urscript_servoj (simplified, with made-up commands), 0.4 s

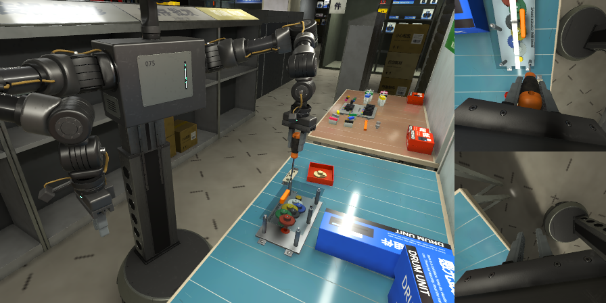R joints 105 62 -118 128 -74 -3 -116, 390 -390 181, 0 0 -100, -100 0 0, 24. L joints 111 38 -120 109 -68 10 70, 506 288 228, 1 -2 -100, -100 -2 -1, 32. Torso joints 806. Base. Camera 979 -535 661, -64 63 -45, 70 72 2
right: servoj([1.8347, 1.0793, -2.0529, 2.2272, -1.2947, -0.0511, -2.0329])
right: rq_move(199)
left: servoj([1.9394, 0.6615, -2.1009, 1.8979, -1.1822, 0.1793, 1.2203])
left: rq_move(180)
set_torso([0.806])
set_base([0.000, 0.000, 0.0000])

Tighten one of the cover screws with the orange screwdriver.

right: servoj([1.8324, 1.0773, -2.0535, 2.2245, -1.2932, -0.0522, -2.0338])
left: servoj([1.9734, 0.6306, -2.1794, 1.8871, -1.1265, 0.2069, 0.2803])
left: rq_move(252)
